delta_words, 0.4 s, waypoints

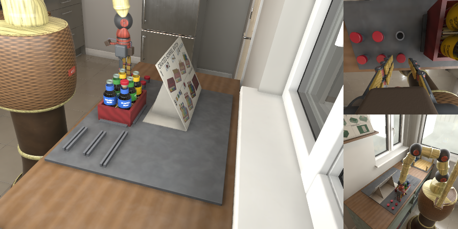R -185 571 1214, 1 100 0, -23 0 -97, 49. Base. Camera 649, 5 53 85, 100 -9 0

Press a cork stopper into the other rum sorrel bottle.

R down 2 near 1 tipaway 0 B500500500
